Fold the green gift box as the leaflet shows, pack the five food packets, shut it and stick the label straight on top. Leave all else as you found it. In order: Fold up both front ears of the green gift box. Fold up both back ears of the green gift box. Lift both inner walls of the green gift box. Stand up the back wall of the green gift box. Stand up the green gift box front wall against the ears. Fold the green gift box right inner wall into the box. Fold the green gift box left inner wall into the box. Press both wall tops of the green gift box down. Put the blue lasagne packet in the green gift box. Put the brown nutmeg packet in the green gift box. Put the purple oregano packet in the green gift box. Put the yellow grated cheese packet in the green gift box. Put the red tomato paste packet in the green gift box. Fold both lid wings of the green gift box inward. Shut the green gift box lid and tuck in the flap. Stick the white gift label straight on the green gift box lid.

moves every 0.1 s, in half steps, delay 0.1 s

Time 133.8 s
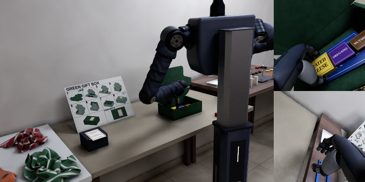C516 R662617709500600500458500591041t515519624i521574625m504574625r488575621l473577610e723544630 L555653647500600500552500415052t515489625i521422626m504422626r488423622l473426609e512600568

Lt500503500i500496500m500496500r500495500l500495500
Lt500505500i500494500m500493500r500492500l500488500
Lt500503500
Lt500501500
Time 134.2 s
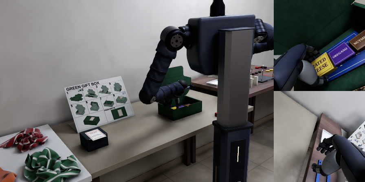C516 R662617709500600500458500591041t515519624i521574625m504574625r488575621l473577610e723544630 L555653647500600500552500415061t515492625i521416626m504417626r488416622l473417609e511600568

Lt500499500
hold
hold
L500464500
L498430499
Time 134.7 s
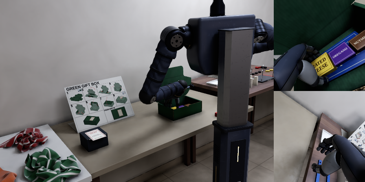C516 R662617709500600500458500591041t515519624i521574625m504574625r488575621l473577610e723544630 L555652647500600500552500415064t515493625i521414626m504414626r488413622l473411609e511600568

L485420489e472486505
L468428477
L443450462500502500500
L423476447498504499500
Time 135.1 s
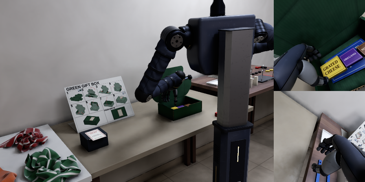C516 R662617709500600500458500591041t515519624i521574625m504574625r488575621l473577610e723544630 L551636644500600501552501415064t515493625i521414626m504414626r488413622l473411609e506597568

L410492436
L404500435500504500500e409416424
L403498448500508500500e410400438
L406492468500512500500e419392456
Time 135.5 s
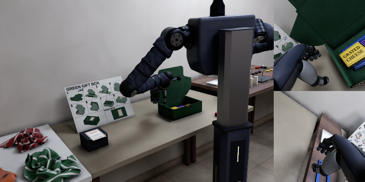C516 R662617709500600501458500591041t515519624i521574625m504574625r488575621l473577610e723544630 L530634631500600500549500413064t515493625i521414626m504414626r488413622l473411609e488583553

L410480502500520500500
L414468534500528500500
L415460558500532500500
L419456572500536500500
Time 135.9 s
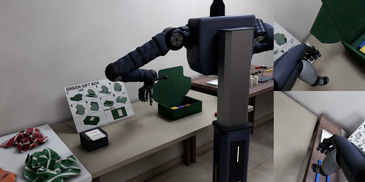C516 R662617709500600500458500591041t515519624i521574625m504574625r488575621l473577610e723544630 L511629633500600500533500406064t515493625i521414626m504414626r488413622l473411609e473560547

L425454572500536500500
L431456564500532500500
L443464553502526500500
L458474539502518500500
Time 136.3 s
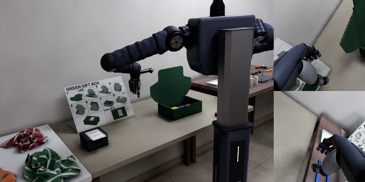C516 R662617709500600500458500591041t515519624i521574625m504574625r488575621l473577610e723544630 L495619648500600500508500400064t515493625i521414626m504414626r488413622l473411609e467548552

L476486520500510500500
L493496506
hold
hold
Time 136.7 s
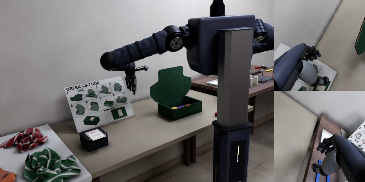C516 R662617709500600500458500591041t515519624i521574625m504574625r488575621l473577610e723544630 L491617652500600500502500400064t515493625i521414626m504414626r488413622l473411609e467547554

B499500501
B495500511
B488500529
R497498497 L499498494 B481499545
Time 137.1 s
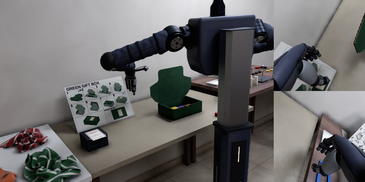C516 R660617710500600500456500590041t515519624i521574625m504574625r488575621l473577610e723544630 L489617649500600500504500400064t515493625i521414626m504414626r488413622l473411609e467547552

B479499551
R497494495 B482499543
L500500500 B489500525
R504504507 L502502508
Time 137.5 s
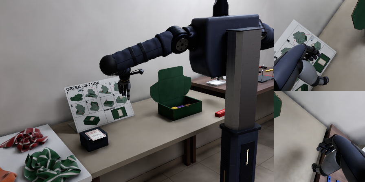C516 R641616706500600501445499583041t515519624i521574625m504574625r488575621l473577610e714544637 L480616623500600500517500401064t515493625i521414626m504414626r488413622l473411609e471547526

R506508509 L503502512
hold
hold
hold
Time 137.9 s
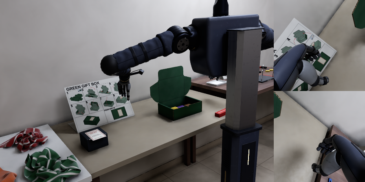C516 R641617708500600500444500583041t515519624i521574625m504574625r488575621l473577610e713544638 L480617624500600500517500402064t515493625i521414626m504414626r488413622l473411609e472547523

hold
hold
hold
hold
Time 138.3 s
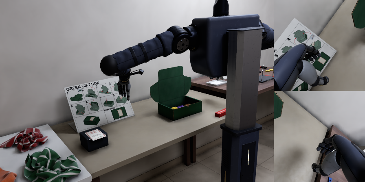C516 R641617707500600501445500583041t515519624i521574625m504574625r488575621l473577610e713544637 L480617624500600500517500401064t515493625i521414626m504414626r488413622l473411609e472547523

R500500492t500499500i500501500m500501500r500501500l500501500
R496506460t500491500i500510500m500510500r500510500l500509500
R494516425500498500500t500490500i500511500m500511500r500511500l500510500
R491524397500496500500
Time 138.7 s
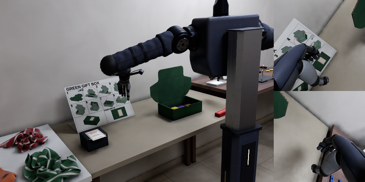C516 R641618701500600501445500583052t515514624i521580625m504580625r487581622l472584610e714544636 L480617624500600500517500401064t515493625i521414626m504414626r488413622l473411609e472547523

R491528381500496500500
R490528375500496500500
R489528373498496500500
R489530373498496500500
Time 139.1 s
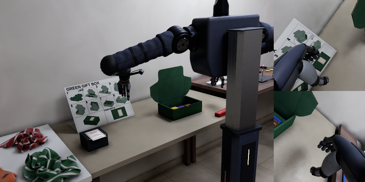C516 R638624675500600501442499581062t515509624i521585625m504585625r487586621l472587610e721543628 L480617624500600500517500401064t515493625i521414626m504414626r488413622l473411609e472547523

R490530375498496500500
R489528381498496500500
R492526391500496500500
R492520409
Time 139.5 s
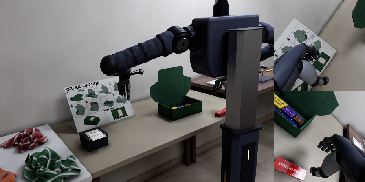C516 R636630648500600500440500580062t515509624i521585625m504585625r487586621l472587610e723545623 L480617624500600500517500401064t515493625i521414626m504414626r488413622l473411609e472547523

R494514434e495518497
R495510464498498499500
R498504490
hold
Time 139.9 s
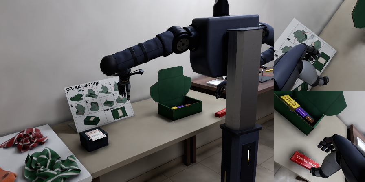C516 R635633636500600500439500579062t515509624i521585625m504585625r487586621l472587610e723549622 L480617624500600500517500401064t515493625i521414626m504414626r488413622l473411609e472547523

hold
hold
hold
hold
R502500501
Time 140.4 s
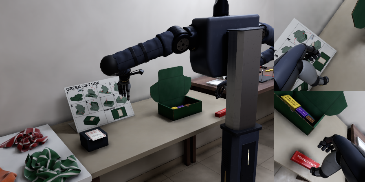C516 R635633636500600500439500579062t515509624i521585625m504585625r487586621l472587610e723549622 L480617624500600500517500401064t515493625i521414626m504414626r488413622l473411609e472547523

hold
hold
hold
R501528496
R500558492
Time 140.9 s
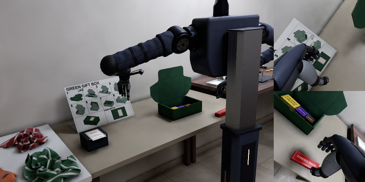C516 R635633636500600500439500579062t515509624i521585625m504585625r487586621l472587610e723549622 L480617624500600500517500401064t515493625i521414626m504414626r488413622l473411609e472547523

R500572492
R501574494
R501568496
R501556498
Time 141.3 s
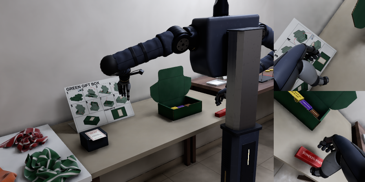C516 R635647635500600500439501579062t515509624i521585625m504585625r487586621l472587610e720557621 L480617624500600500517500401064t515493625i521414626m504414626r488413622l473411609e472547523

R500542498
R500530500
R500516500
hold
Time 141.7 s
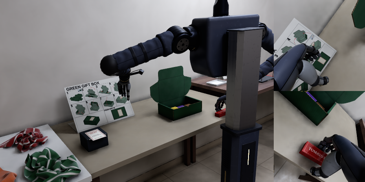C516 R635657635500600500439500579062t515509624i521585625m504585625r487586621l472587610e717563620 L480617624500600500517500401064t515493625i521414626m504414626r488413622l473411609e472547523

hold
R500498500t500506500i500496500m500496500r500496500l500497500
Rt500514500i500488500m500488500r500488500l500489500
Ri500488500m500488500r500488500
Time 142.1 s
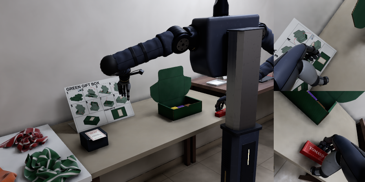C516 R635658635500600500439500579056t515512624i521583625m504583625r488583622l473585610e717564620 L480617624500600500517500401064t515493625i521414626m504414626r488413622l473411609e472547523

Rt500510500i500488500m500488500r500488500l500491499
R500500500500498500500t500509500i500502500m500490500r500490500l500490500
Rt500501500i500498500m500500499r500495500l500494500
Rt500509498i499495499m500500499r500498499
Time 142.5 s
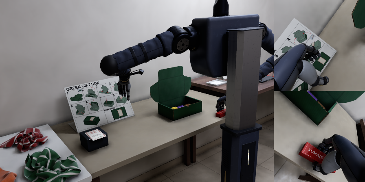C516 R635658635500600500438500578035t515522625i521573626m504570626r487570622l472570609e717564620 L480617624500600500517500401064t515493625i521414626m504414626r488413622l473411609e472547523

Rt501517495i499489498m501498498r500497499
Rt501517495
Rt501518496i500488498m500493499l500497500
Rt500517496i500488497
